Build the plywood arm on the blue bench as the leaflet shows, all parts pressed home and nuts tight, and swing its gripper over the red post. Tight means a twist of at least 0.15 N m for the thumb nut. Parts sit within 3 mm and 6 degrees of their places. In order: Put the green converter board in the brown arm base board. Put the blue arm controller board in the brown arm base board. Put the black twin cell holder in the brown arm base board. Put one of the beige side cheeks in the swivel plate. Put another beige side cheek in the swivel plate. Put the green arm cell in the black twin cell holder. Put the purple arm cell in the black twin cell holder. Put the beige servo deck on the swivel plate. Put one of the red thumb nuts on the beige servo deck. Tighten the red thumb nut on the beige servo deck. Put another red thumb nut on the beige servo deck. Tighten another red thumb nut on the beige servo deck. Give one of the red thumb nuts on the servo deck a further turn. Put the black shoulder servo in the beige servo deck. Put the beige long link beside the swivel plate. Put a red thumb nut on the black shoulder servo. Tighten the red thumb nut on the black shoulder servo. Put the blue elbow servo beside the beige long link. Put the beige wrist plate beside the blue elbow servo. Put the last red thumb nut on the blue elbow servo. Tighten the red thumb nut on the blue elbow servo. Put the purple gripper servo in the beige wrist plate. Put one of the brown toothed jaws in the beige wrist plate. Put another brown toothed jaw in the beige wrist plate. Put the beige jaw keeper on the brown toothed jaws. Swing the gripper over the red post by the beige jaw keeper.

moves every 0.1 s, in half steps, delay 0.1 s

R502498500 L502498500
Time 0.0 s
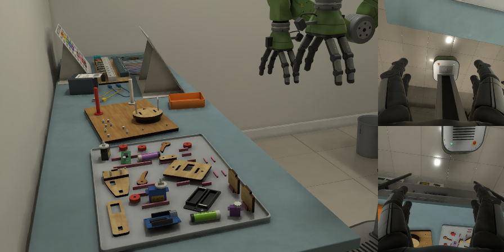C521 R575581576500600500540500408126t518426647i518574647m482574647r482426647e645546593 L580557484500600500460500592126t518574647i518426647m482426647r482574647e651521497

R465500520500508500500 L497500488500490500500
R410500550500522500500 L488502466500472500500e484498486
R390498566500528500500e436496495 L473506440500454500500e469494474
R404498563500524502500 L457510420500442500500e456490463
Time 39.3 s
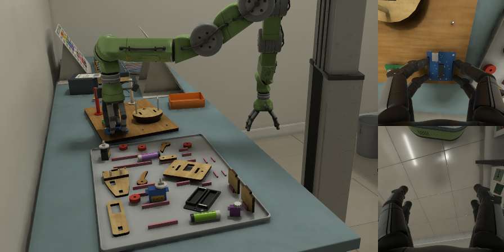C521 R588677702500600500400500495126t518426647i518574647m482574647r482426647e582562646 L436613551498600499539500408051t518534646i518466646m482467646r482533646e513542544

hold
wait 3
L503502499t500494499i500510498m500510498r500490498
L503500499t501500500i500501500m500501500r500499500
L503500499t500501500i500499500m500499500r500501500
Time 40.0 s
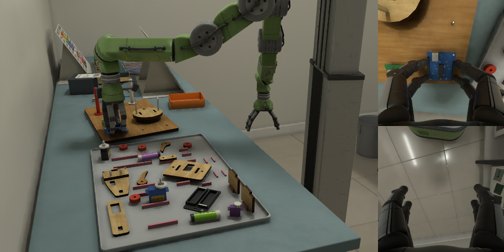C521 R588677702500600500400500495126t518426647i518574647m482574647r482426647e582562646 L436613551498600499539500408052t518534646i518466646m482466646r482534646e513542544

L503498499t500501500i500498500m500498500r500501500
L503492499t500502500i500498500m500498500r500502500
L503484499t500503500i500498500m500498500r500502500
L503466499t500506500i500495500m500495500r500506500
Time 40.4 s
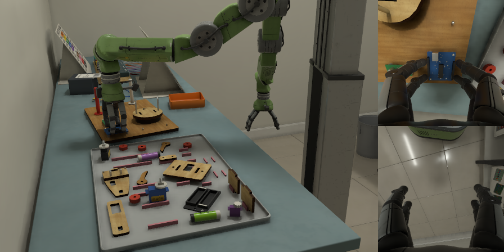C521 R588677702500600500400500495126t518426647i518574647m482574647r482426647e582562646 L436612551499600499539500408057t519537646i518464646m482464646r482536646e513543544

L503454499t500504500r500505500
L503446499
L501446498
L503454499
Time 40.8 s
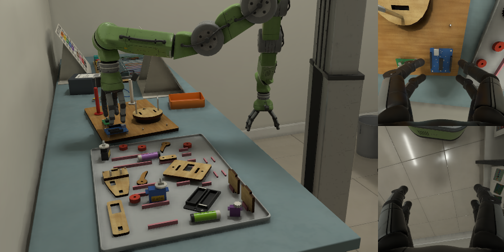C521 R588677702500600500400500495126t518426647i518574647m482574647r482426647e582562646 L436602551498600499539500408065t519541646i518459646m482460646r482541646e514542544

L501462498
L500476500
hold
L503498499
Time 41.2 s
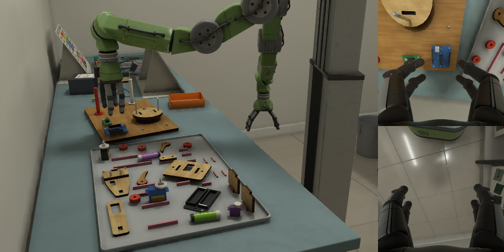C521 R588677702500600500400500495126t518426647i518574647m482574647r482426647e582562646 L436596551498600499539500408066t519541646i518459646m482459646r482541646e513541544

hold
hold
L519498471500506500500t500503500i500497500m500497500r500503500
L539498441500512500500t500505500i500494500m500494500r500505500
L557500416500518500500t500505500
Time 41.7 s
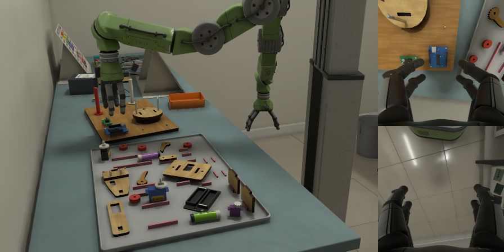C521 R588677702500600500400500495126t518426647i518574647m482574647r482426647e582562646 L438596547498600499537500407068t519542646i518458646m482458646r482542646e515541543

L566498400500524500500
L572500392501526498500
Re500502500 L570500391501526498500e555512461
L569500393499526497500
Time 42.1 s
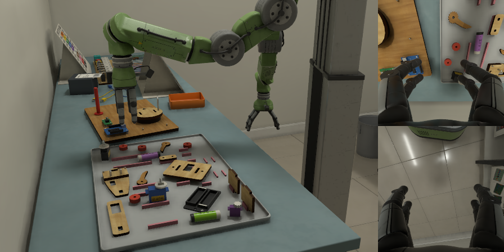C521 R588677702500600500400500495126t518426647i518574647m482574647r482426647e582562646 L452595527498600500521501402076t519546646i518454646m482454646r482546646e527548535

L569498393499526497500
L571500394499524497500
L572500392498524499500
L571498394498526499500
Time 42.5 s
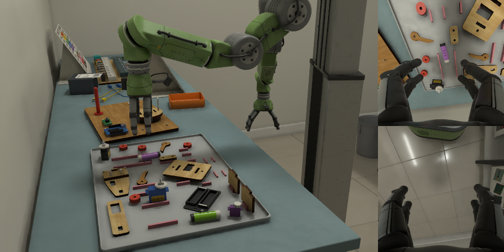C521 R588677702500600500400500495126t518426647i518574647m482574647r482426647e582562646 L466595504498600500503500400076t519546646i518454646m482454646r482546646e537550528

L569498393499526497500
L569500393499526497500
L572500392499526497500
L571498394498526499500
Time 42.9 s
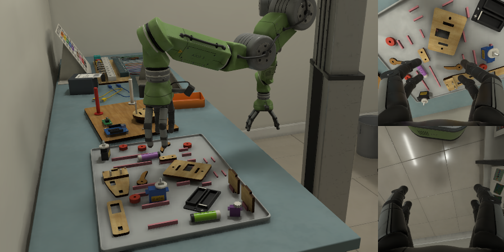C521 R588677702500600500400500495126t518426647i518574647m482574647r482426647e582562646 L481595482499600501484500401076t519546646i518454646m482454646r482546646e544550522

L571498394498526499500
L570498396498528499500
L567502398498530499500
L559526412498522499500
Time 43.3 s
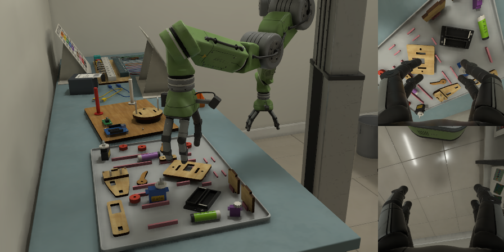C521 R588677702500600500400500495126t518426647i518574647m482574647r482426647e582562646 L495595460499600501464500407076t519546646i518454646m482454646r482546646e548547515

L548550427498512499500
L528558458
L509552484
L500530500
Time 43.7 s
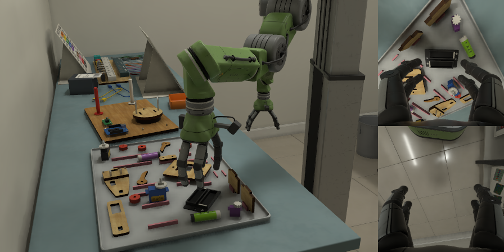C521 R588677702500600500400500495126t518426647i518574647m482574647r482426647e582562646 L504605447500600501456501410077t519546646i518454646m482454646r482546646e550548508

L500510504
hold
hold
hold
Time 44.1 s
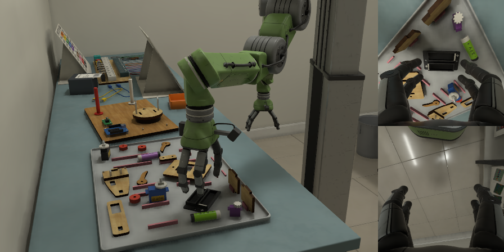C521 R588677702500600500400500495126t518426647i518574647m482574647r482426647e582562646 L503608447500600500457500410077t519546646i518454646m482454646r482546646e550549508

hold
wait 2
L501498503
hold
hold
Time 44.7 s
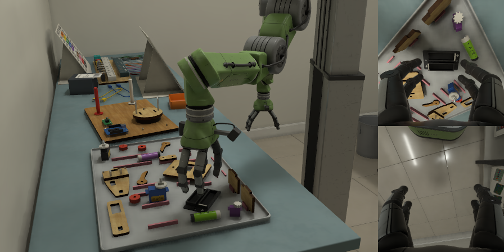C521 R588677702500600500400500495126t518426647i518574647m482574647r482426647e582562646 L503608447500600500457500410077t519546646i518454646m482454646r482546646e550549508

hold
Re500510491 L502510501e500514500
L503522499498502499500e500516500
L504530500
L502530501
